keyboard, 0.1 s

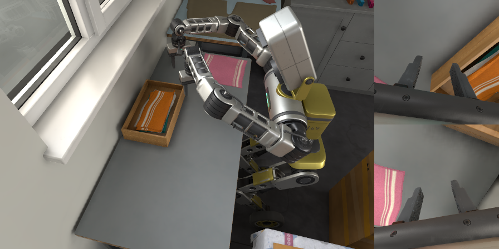R -41 818 1046, 0 100 0, -95 0 -30, 50. L 23 817 843, 1 100 0, -95 0 -30, 50. Base. Camera 931, 0 78 62, 100 0 0

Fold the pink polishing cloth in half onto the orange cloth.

B 0 0 -0.3
